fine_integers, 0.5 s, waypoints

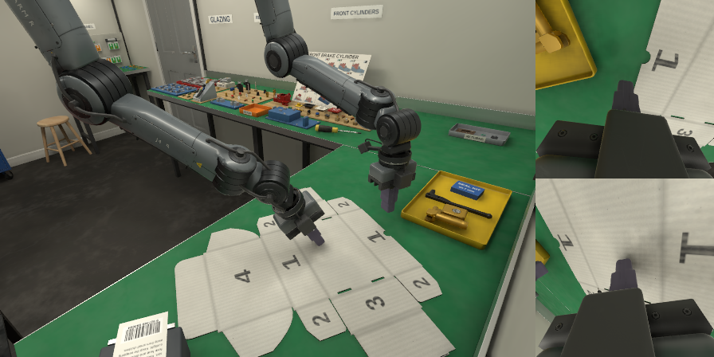R 350 98 25, 23 45 -87, -39 -77 -50, 0. L 432 281 56, 2 4 -100, -44 -90 -5, 0. Base. Camera 651 -334 498, -63 59 -50, 71 70 -6
35027,9840,2451,-25534,6124,-1625,0,43229,28059,5618,-30130,6961,-219,0,0,0,0

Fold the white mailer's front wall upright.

35067,9783,1026,-25525,6107,-1613,0,43246,28030,4631,-30085,7138,-230,0,0,4,-1
